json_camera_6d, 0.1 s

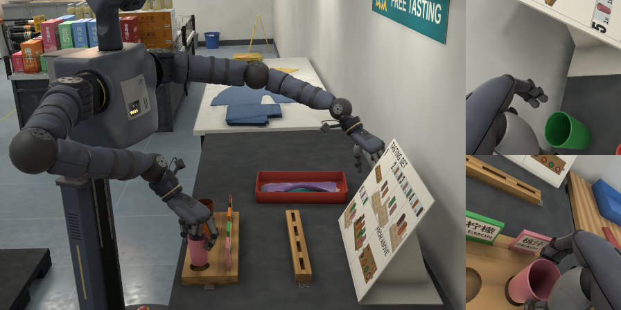R -86 219 1403, 4 94 35, 92 10 -38, 45, tips 15 14 124, 24 74 125, 6 73 125, -10 43 56, -22 41 51. L 438 53 1759, 20 92 34, -62 -15 77, 73, tips 15 -3 125, 24 -90 126, 6 -91 126, -10 -40 66, -22 -39 60. Base. Camera 785, -4 -94 -35
{"right": {"position": [-0.086, 0.219, 1.403], "rotation": [0.394, -0.339, 0.854, 0.918, 0.103, -0.382], "gripper": 0.045, "thumb": [0.015, 0.014, 0.124], "index": [0.024, 0.074, 0.125], "middle": [0.006, 0.073, 0.125], "ring": [-0.010, 0.043, 0.056], "little": [-0.022, 0.041, 0.051]}, "left": {"position": [0.438, 0.053, 1.759], "rotation": [-0.763, 0.359, -0.538, -0.616, -0.152, 0.773], "gripper": 0.073, "thumb": [0.015, -0.003, 0.125], "index": [0.024, -0.090, 0.126], "middle": [0.006, -0.091, 0.126], "ring": [-0.010, -0.040, 0.066], "little": [-0.022, -0.039, 0.060]}, "base": [0.000, 0.000, 0.000]}

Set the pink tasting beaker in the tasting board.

{"right": {"position": [-0.086, 0.221, 1.403], "rotation": [0.394, -0.339, 0.854, 0.918, 0.103, -0.382], "gripper": 0.030, "thumb": [0.016, 0.026, 0.123], "index": [0.023, 0.069, 0.125], "middle": [0.006, 0.067, 0.123], "ring": [-0.010, 0.043, 0.056], "little": [-0.022, 0.041, 0.051]}, "left": {"position": [0.438, 0.053, 1.759], "rotation": [-0.763, 0.358, -0.538, -0.616, -0.152, 0.773], "gripper": 0.073, "thumb": [0.015, -0.003, 0.125], "index": [0.024, -0.090, 0.126], "middle": [0.006, -0.091, 0.126], "ring": [-0.010, -0.040, 0.066], "little": [-0.021, -0.039, 0.060]}, "base": [0.000, 0.000, 0.000]}
